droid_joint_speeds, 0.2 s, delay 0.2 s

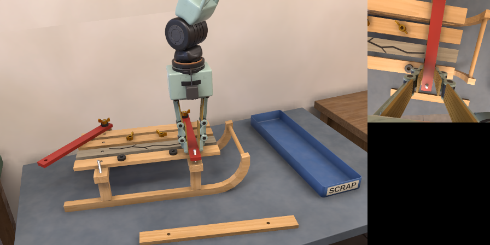R joints -16 36 116 1 28 45, 676 189 176, -2 1 -100, -51 -86 0, 31. Torso joints 146. Base. Camera -97 773 764, 72 -52 -47, -61 -79 -5

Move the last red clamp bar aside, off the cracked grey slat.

[0.11, 0.00, -0.14, 0.21, 0.34, -0.41, 1.00, 0.000, 0.000, 0.000, 0.00]
